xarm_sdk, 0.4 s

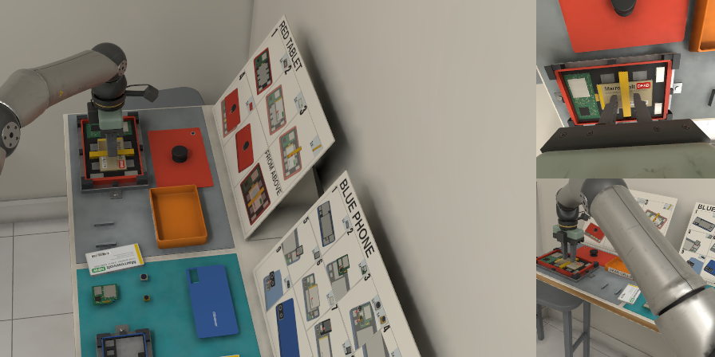R 638 -347 909, 0 0 -100, -100 0 0, 28. Base. Camera -677 -301 2106, 68 -21 -70, -21 -97 9
arm.set_servo_cartesian([637.6, -346.8, 908.8, -179.9, 0.1, -89.9])
arm.set_gripper_position(218)
base.move(0.0, 0.0, 0.0)

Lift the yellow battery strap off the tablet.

arm.set_servo_cartesian([638.4, -346.7, 896.4, -179.8, 0.0, -89.8])
base.move(-0.1, 0.0, 0.0)
